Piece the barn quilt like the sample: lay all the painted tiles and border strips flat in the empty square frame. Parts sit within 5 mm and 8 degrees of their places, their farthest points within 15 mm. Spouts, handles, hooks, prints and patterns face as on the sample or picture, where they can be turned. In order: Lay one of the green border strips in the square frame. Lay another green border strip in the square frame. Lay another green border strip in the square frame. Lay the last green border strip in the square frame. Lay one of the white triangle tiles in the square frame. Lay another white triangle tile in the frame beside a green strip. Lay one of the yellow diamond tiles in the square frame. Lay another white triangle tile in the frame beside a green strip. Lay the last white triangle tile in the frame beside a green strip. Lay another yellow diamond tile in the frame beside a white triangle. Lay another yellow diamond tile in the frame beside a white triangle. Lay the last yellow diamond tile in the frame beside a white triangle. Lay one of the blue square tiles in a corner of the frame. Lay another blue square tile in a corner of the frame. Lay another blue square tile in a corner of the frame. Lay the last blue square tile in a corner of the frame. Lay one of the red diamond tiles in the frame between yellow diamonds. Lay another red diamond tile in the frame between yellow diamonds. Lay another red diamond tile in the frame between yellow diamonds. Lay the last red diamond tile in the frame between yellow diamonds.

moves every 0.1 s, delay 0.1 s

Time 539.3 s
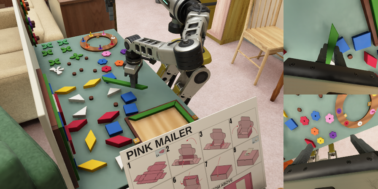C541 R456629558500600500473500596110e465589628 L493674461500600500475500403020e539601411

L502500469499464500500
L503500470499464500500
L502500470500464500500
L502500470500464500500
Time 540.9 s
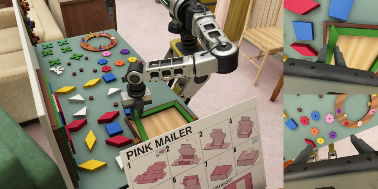C541 R456629558500600500473500596110e465589628 L497674408500600499593500536020e567602408

L500511494500493500500e496499499
L500508498499498500500e497498499
hold
L500500500500500500500
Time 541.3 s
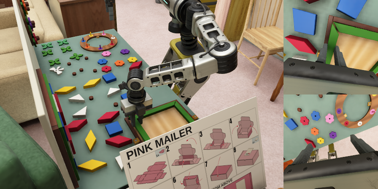C541 R456629558500600500473500596110e465589628 L497678405500600499589500546020e566601408

hold
L500500500
L501502501
L501506502
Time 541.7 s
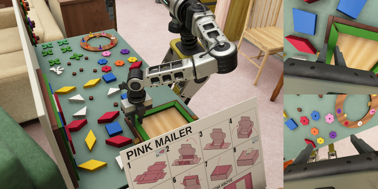C541 R456629558500600500473500596110e465589628 L497678405500600499589500546020e566601408

L501510501
L500513500
L500510500
L500506500
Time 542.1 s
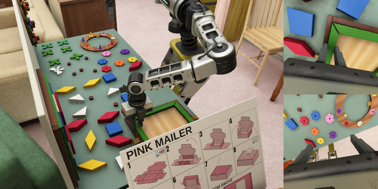C541 R456629558500600500473500596110e465589628 L497683406500600499589500546020e565602408

L500503500
L500502500500499500510
L500501500500499500506
L500499500
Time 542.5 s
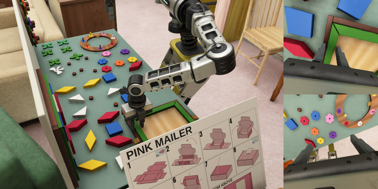C541 R456629558500600500473500596110e465589628 L497684406500600499589500546029e564602408

L500492500
L499484498500501500500
L496480490500506500500
L491479479501512500522
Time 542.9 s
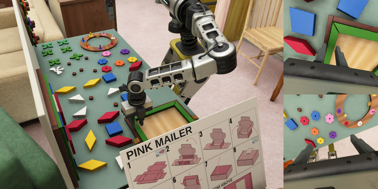C541 R456629558500600500473500596110e465589628 L497679405500600499589500545026e565602408

L486486465501521500500
L481495453500528500500
L479500447500530500500e465500500
L479501448500530500500e458500502
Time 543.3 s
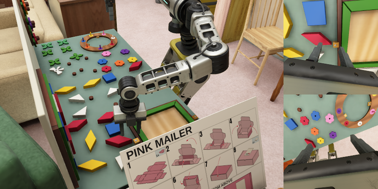C541 R456629558500600500473500596110e465589628 L490674388500600500599500512048e559602408

L482504455500526500500
L486510466500520500500
L492515480499512500500
L496516491499506501500
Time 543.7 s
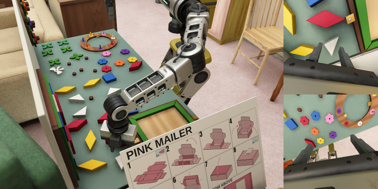C541 R456629558500600500473500596110e465589628 L483677370500600501597500478048e541604410

L499510497
hold
hold
L500504500
L500507499
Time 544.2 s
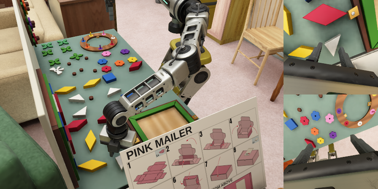C541 R456629558500600500473500596110e465589628 L483681369500600501597501474048e538606411

L500508500
L500507500
L500505500
hold
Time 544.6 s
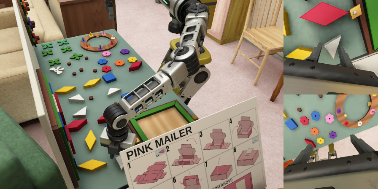C541 R456629558500600500473500596110e465589628 L483684369500600501597501475048e537607412

hold
L500500500500499499460
L500500500500499499460
L500500500500500500462
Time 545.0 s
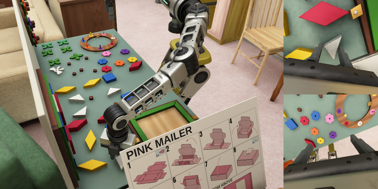C541 R456629558500600500473500596110e465589628 L483684369500600501597500475038e536608412

hold
L500499500
L500493500
L501485500
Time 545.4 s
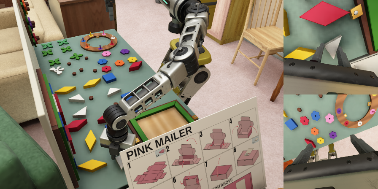C541 R456629558500600500473500596110e465589628 L483684369500600501597500475037e536608412

L504477501500502500500
L509473504500504500500
L521480508500509500500
L532490511500514500500
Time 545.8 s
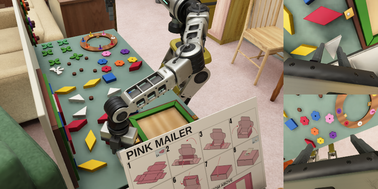C541 R456629558500600500473500596110e465589628 L485675370500600501596500472037e542603410

L538496513500517500500
L539498514500518500500
L540500515501518500500
L540500515501518499500
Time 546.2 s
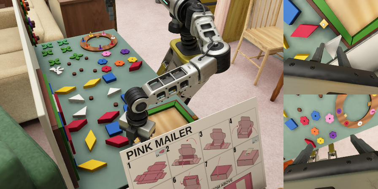C541 R456629558500600500473500596110e465589628 L501672375500600500586500450037e563601408

L540500515500517499500
L540500515500517500500
L540500514500518500500e541501515
L540501514500518500500e538503517
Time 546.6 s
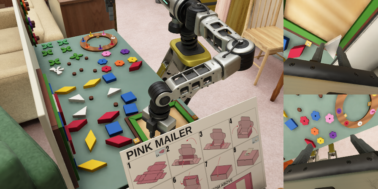C541 R456629558500600500473500596110e465589628 L518672382500600499570499428037e582600412

L537503513501516500500e534502516
L531505511501514500500e527500515
L520509507500509499500
L509511503500504499500
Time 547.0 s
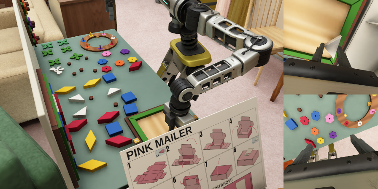C541 R456628558500600500473500596110e465589628 L535673388500600500550500413037e597601419

L504508501
L501503500
hold
hold
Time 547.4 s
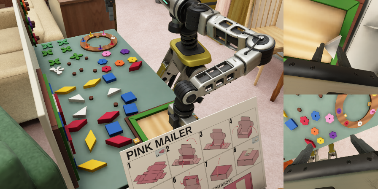C541 R456629558500600500473500596110e465589628 L537677389501600500546499411037e599601420

L499502501
L499506501
L500509501
L500510500
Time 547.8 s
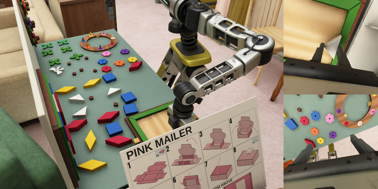C541 R456629558500600500473500596110e465589628 L537678389501600500547499411037e598601419

L500510499
L500508498
L501504499
L501502500500500500510
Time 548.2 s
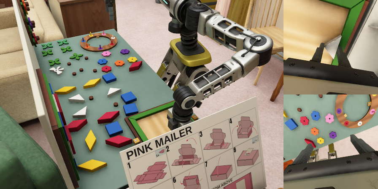C541 R456629558500600500473500596110e465589628 L537682389501600500547499411037e597600419

L500501500500500500506
hold
hold
hold
hold
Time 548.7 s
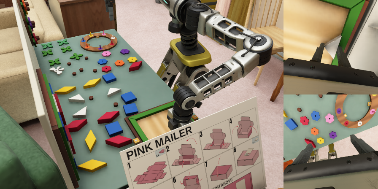C541 R456629558500600500473500596110e465589628 L537682389501600500547500411039e597600419

L500499500
L500492500
L497485502
L486482508500502500500
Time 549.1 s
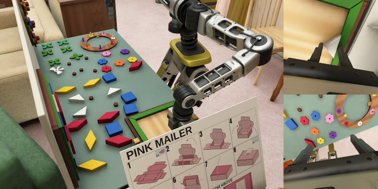C541 R456629558500600500473500596110e465589628 L537680389501600500546500411043e597600419

L473483516500504500505
L459489524500506500500
L450496529500508500500
L447500531500508500500
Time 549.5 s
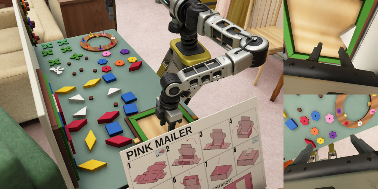C541 R456629558500600500473500596110e465589628 L523674397501600500540499408048e592600416

L446500532500508501500
L446500532500508501500
L447500531500508500500
L447500531500508500500
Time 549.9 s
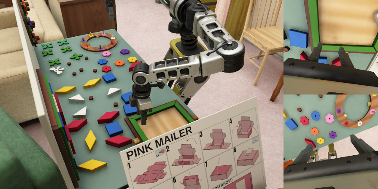C541 R456629558500600500473500596110e465589628 L499674411500600499528499404048e571601409

L446500532501508500500e443499500
L446500532501508501500e442496505
L446499531500508501500e444498511
L447499531500508500500
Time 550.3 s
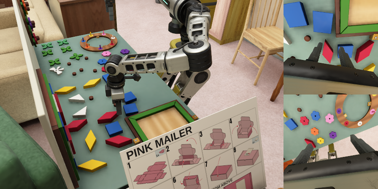C541 R456629558500600500473500596110e465589628 L475674424500600500516500401048e546601409

L447500532500508500500
L446500532500508501500
L446500532500508501500
L447500532500508501500
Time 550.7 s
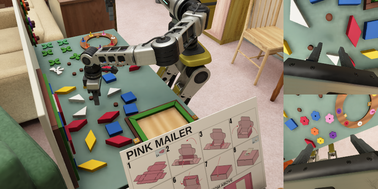C541 R456629558500600500473500596110e465589628 L451674438500600500504500400048e521602418

L448501531500508501500
L456504526500507501500
L466509519500505501500
L479513510500503501500
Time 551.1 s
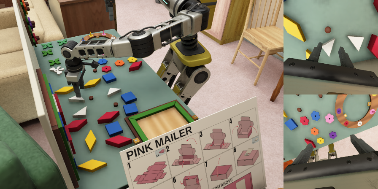C541 R456629558500600500473500596110e465589628 L430675451500600500493500400048e501605436

L491515504
L498510500
L500504499
hold
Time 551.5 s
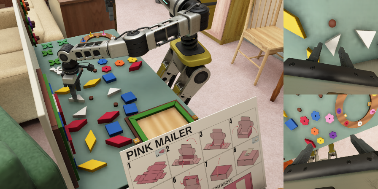C541 R456629558500600500473500596110e465589628 L426680453500600500491500400048e496609443

L500500500
L500500500
L500504500
L500508500
L501509500
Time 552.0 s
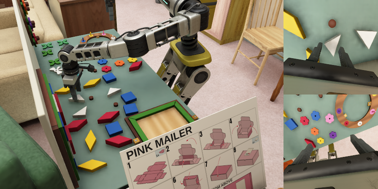C541 R456629558500600500473500596110e465589628 L426682453500600500491500400048e496609443

L500507500
L500505500
hold
hold
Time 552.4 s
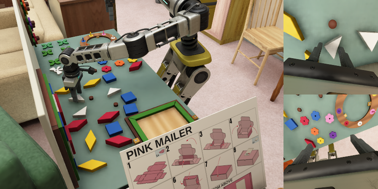C541 R456629558500600500473500596110e465589628 L426684453500600500491500400048e495611444

L500500500500500500460
L500500500500500500460
L500500500500500500462
hold
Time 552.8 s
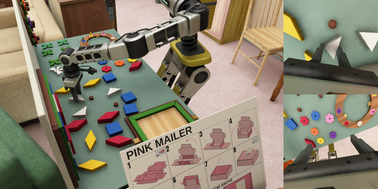C541 R456629558500600500473500596110e465589628 L426684453500600500491500400037e496611444

L500499500
L500493500
L501486499
L504478497500502500500
L508473494500504500500
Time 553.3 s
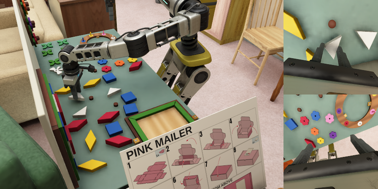C541 R456629558500600500473500596110e465589628 L426680453500600500491500400037e496610443

L520479486500507499500
L532489479500510499500
L539496474500513500500
L541498472500514500500
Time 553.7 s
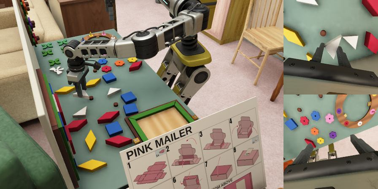C541 R456629558500600500473500596110e465589628 L437673446499600500478500402037e504604432

L541499472500514499500
L541500472500514499500
L542500473500514499500e540495477
L542500473500514499500e541494480
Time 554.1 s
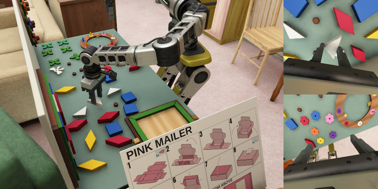C541 R456629558500600500473500596110e465589628 L455672433500600500457499410037e522602418

L541500472500514499500
L541500472500514499500
L541500472500514500500
L541500472500514500500
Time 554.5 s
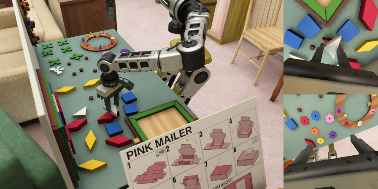C541 R456629558500600500473500596110e465589628 L474672421500600499439500421037e541601410

L541500472500514499500
L542500472500515499500
L542500472500515500500
L541500472500514500500
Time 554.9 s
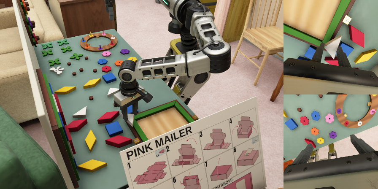C541 R456629558500600500473500596110e465589628 L493672409500600500423500437037e561601408

L538501474500513499500
L534503477500512499500
L523507484500508500500
L511510492500504500500
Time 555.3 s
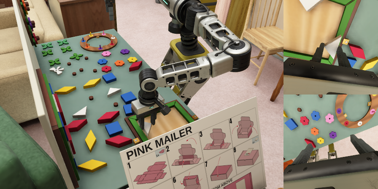C541 R456629558500600500473500596110e465589628 L509673398500600500412500452037e577601410

L504507497
hold
hold
hold
L500505501
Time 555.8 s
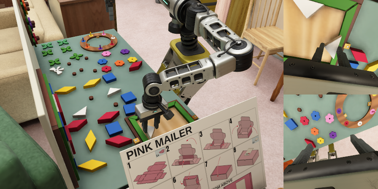C541 R456629558500600500473500596110e465589628 L511675397500600500411500454037e579601411

L501510502500499500500
L502512501
L501511500
L499509500
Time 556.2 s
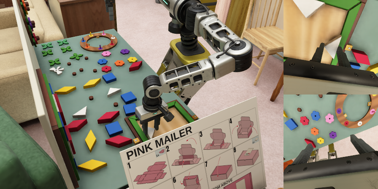C541 R456629558500600500473500596110e465589628 L511679397500600500412500453037e578601411

L498508500
L499505499
L499502499500500500510
L500500500500500500506
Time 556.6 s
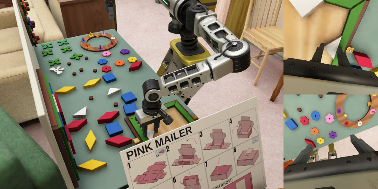C541 R456629558500600500473500596110e465589628 L511682397500600500412500453037e577601410

L500499500
L499492500
L496485500500501500500
L484482499500506500500
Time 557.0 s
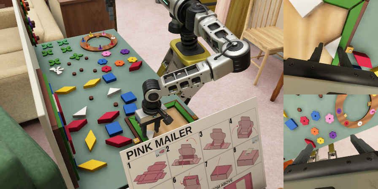C541 R456629558500600500473500596110e465589628 L510681397500600500412500453043e577601410

L470483497500511500505
L454490496500516500500
L443496495500521500500e444499495
L439500495500522500500e438499500
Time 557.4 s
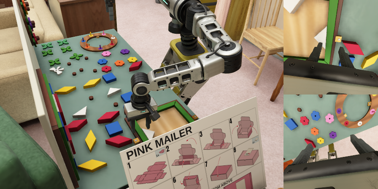C541 R457629558500600500473500596110e465589628 L498674396500600500405500468048e566601408

L438500494499522500500e435499506
L439500495499522500500
L440500495500522500500
L450505495500519500500
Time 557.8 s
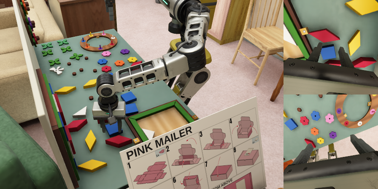C541 R456629558500600500473500596110e465589628 L470674393500600500400500502048e538601411

L461511496500514501500
L477515498500508501500
L491516499499503500500
L499510498
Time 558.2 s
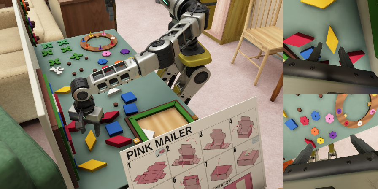C541 R456629558500600500473500596110e465589628 L453678392500600501403500524048e517607421

hold
hold
hold
hold
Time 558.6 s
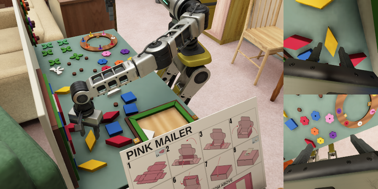C541 R456629558500600500473500596110e465589628 L453680391500600500403500524048e515608422

hold
L500500499
hold
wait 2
L500505501500501500500
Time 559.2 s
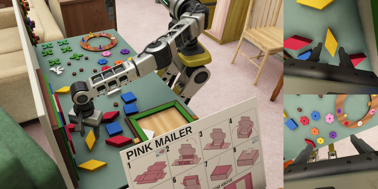C541 R456629558500600500473500596110e465589628 L453680391500600500403500524048e515608422

L500509501
L500509501
L499508501
L499505500
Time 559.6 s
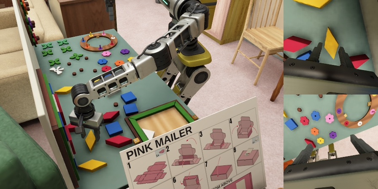C541 R456629558500600500473500596110e465589628 L453684392500600500403501525048e515610423

L500502500500500500460
L500500500500500500460
L500500500500500500461
L500500500
L500499500
